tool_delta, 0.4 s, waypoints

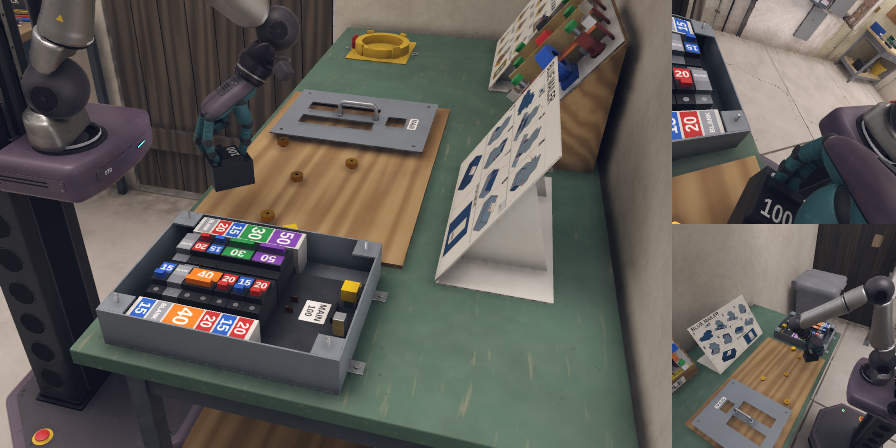R -194 539 1022, 1 100 0, -91 0 -41, 36, tips 14 20 124, 24 71 125, 6 71 125, -10 41 56, -22 41 51. Base. Camera 672, 0 56 83, 100 -1 0

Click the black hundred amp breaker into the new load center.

R500500466499500500485t503528492i499485497m499487496r500502499l500500500 B500501500
